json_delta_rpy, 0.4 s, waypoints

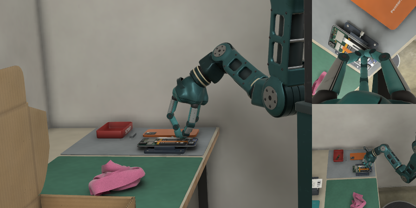R 444 106 36, 16 22 -96, -56 -78 -27, 0, tips 0 -7 153, 7 4 152, -8 4 152. Base. Camera -823 703 395, 91 -38 -19, -39 -92 -6

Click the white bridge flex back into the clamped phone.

{"arm": {"rotation": {"roll": 0.1, "pitch": 0.0, "yaw": 0.1}, "grip": 0.04, "thumb": {"thumb_x": 0.0, "thumb_y": -5.6, "thumb_z": 0.0}, "index": {"index_x": 4.0, "index_y": 2.5, "index_z": 0.0}, "middle": {"middle_x": -4.0, "middle_y": 2.5, "middle_z": 0.0}}, "base": {"forward": 0.1, "left": 0.0, "turn_left": 0.0}}
